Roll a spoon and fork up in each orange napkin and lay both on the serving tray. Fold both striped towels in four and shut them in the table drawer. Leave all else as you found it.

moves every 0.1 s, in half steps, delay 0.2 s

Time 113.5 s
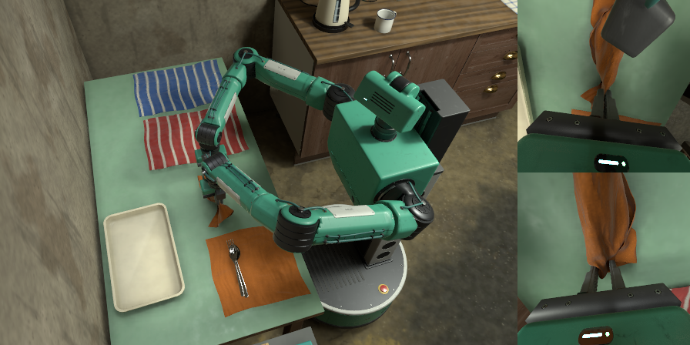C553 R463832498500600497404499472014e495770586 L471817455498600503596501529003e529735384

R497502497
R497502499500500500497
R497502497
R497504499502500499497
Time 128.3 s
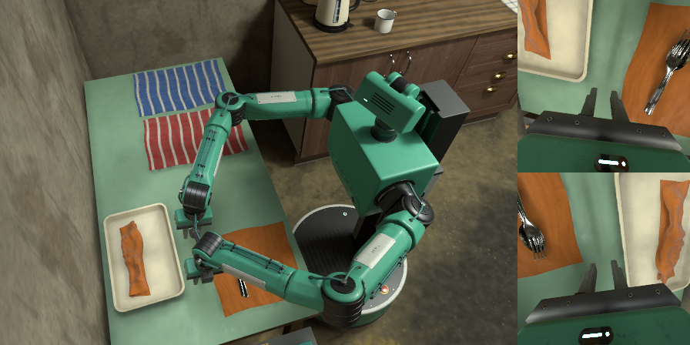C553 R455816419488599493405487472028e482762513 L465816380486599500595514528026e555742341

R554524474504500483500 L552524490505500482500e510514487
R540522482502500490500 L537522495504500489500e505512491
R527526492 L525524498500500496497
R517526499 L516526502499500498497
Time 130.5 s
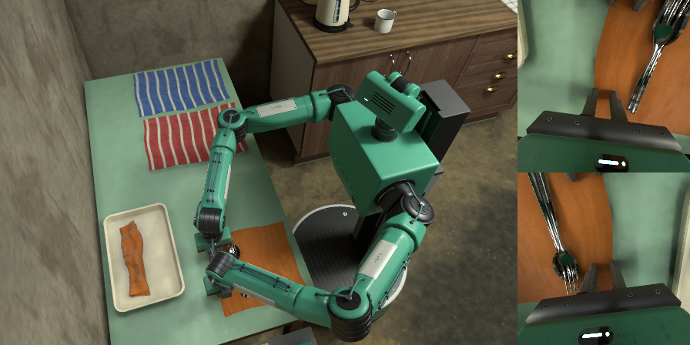C553 R470832412500600497404500472024e483772506 L479832378498600503596500528023e559750336

R503506503500500500492 L503504503500500500492
R503506503 L505504502
R505504502499500498494 L506504504499500498496
R506504504 L508504503
R506504504500500500497 L508502503502500499497
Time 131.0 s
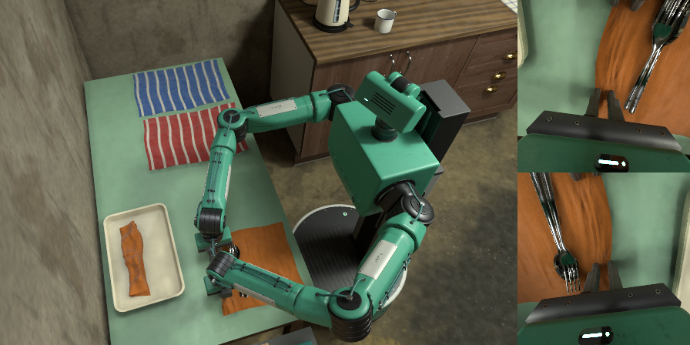C553 R471832412500600497404500472010e483772506 L479832378498600503596501528011e559750336

R509504505 L508502503502500499500
R508504503500500500497 L508502503500500500497
R506504504 L508502503
R506504504 L508502503499500498497
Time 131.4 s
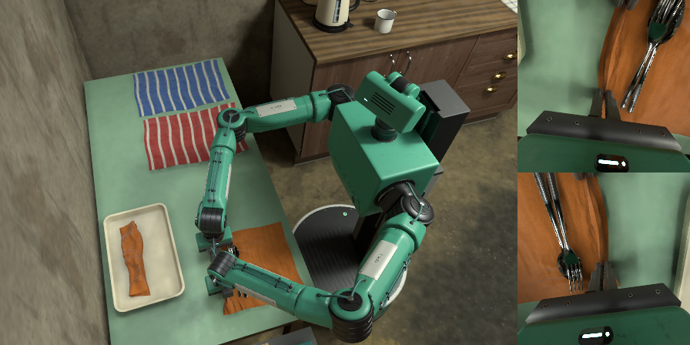C553 R472832413500600497404499471002e483772507 L480832378498600504596501528002e560749335

R506504504 L506502504
R506504504 L506502504
hold
hold
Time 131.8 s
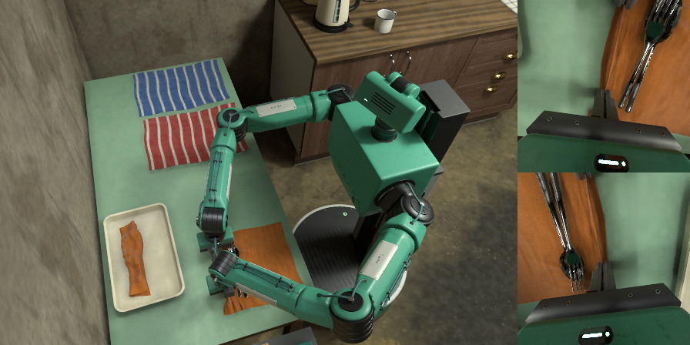C553 R472832413500600497404499471002e483772507 L481832379499600503596500528002e560749335

hold
R504492505498500505500e499490503 L503492503500500504500e505494498
R506482504496500511500e498480510 L506480504499500512500e513486494
R508472503495500513500 L509472505496500515500e518482492
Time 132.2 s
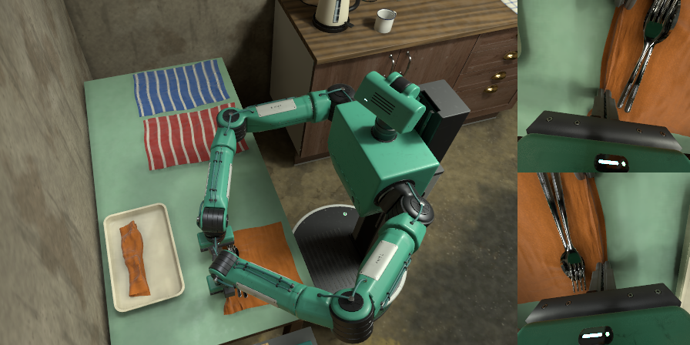C553 R473832413499600497404498471002e483771508 L481832379498600503596501528002e561749335

R509472505495500513500 L511472504496500515500e518484492
R509474505496500515500 L511476504494500516500
R511478506495500519500 L511480504495500518500
R516482506494500522500 L515482504494500520500
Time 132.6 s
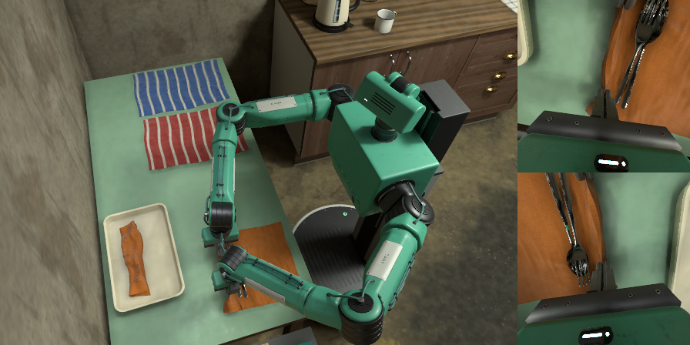C553 R474827413489599493405488472002e482766510 L483827379487599500595513528002e566745332

R516482506493500525500 L518484505493500523500
R514484507493500523500 L518484507493500523500
R514488507494500520500 L517488508494500520500
R517490508494500520500 L516492506494500520500
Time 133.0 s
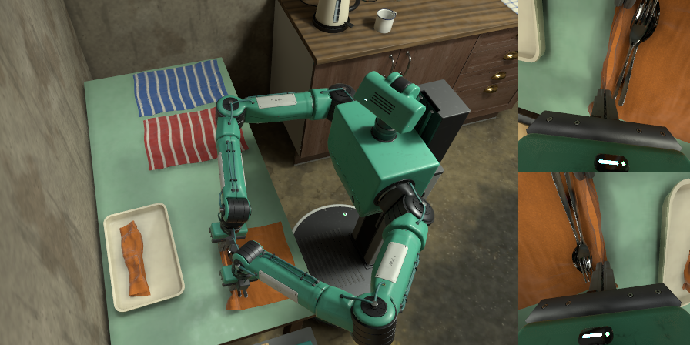C553 R477824414475596489408473473002e482763512 L486824380473596496592527527002e571743330

R518494507494500520500 L518498507494500520500
R520496506494500522500 L520500506493500523500
R520498506493500525500 L520500506493500523500
R521498508493500523500 L520500506493500523500e517508490
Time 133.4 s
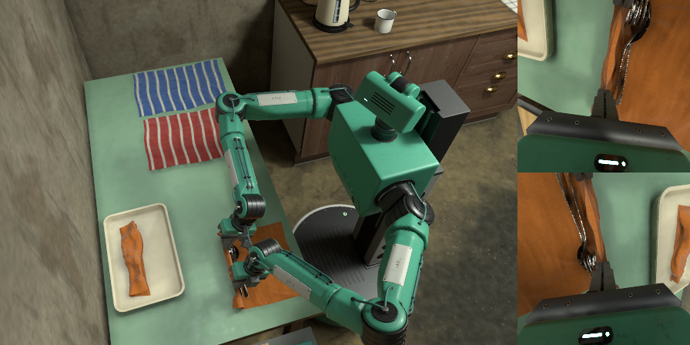C553 R480823415459590485414456475002e482760514 L490823381457590491586544525002e578743326

R519498509494500520500e502490495 L520502506494500520500
R517500508495500518500e503490492 L518504507495500518500
R517502508496500515500 L518506505496498515500
R517506508496500515500 L516510506494498516500
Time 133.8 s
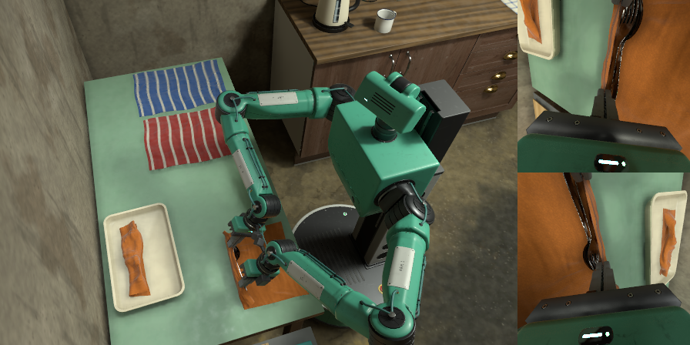C553 R484822417447583481421444477002e482758513 L493824382445583488580556523002e581745325

R517504508496500517500 L516508506494500516500
R517506508496500517500 L516508506494500516500
R516504506496500515500 L515506504496500515500
R511502504 L511504504
